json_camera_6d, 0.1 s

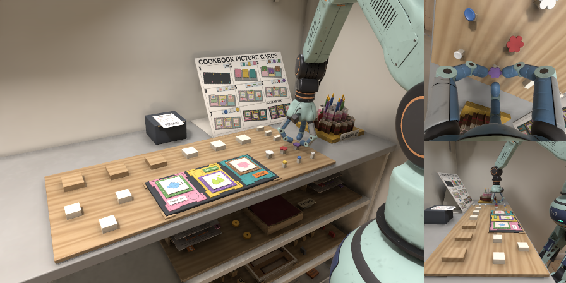R 284 4 969, -2 90 44, -50 -39 77, 28, tips 0 -22 132, 19 11 131, -19 11 131. Base. Camera 460, 2 -90 -44
{"arm": {"position": [0.284, 0.004, 0.969], "rotation": [-0.863, 0.202, -0.463, -0.504, -0.387, 0.772], "gripper": 0.028, "thumb": [0.000, -0.022, 0.132], "index": [0.019, 0.011, 0.131], "middle": [-0.019, 0.011, 0.131]}, "base": [0.000, 0.000, 0.000]}

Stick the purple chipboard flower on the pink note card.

{"arm": {"position": [0.284, 0.011, 0.973], "rotation": [-0.861, 0.204, -0.465, -0.508, -0.388, 0.769], "gripper": 0.031, "thumb": [0.000, -0.024, 0.132], "index": [0.020, 0.011, 0.132], "middle": [-0.020, 0.012, 0.132]}, "base": [0.000, 0.000, 0.000]}
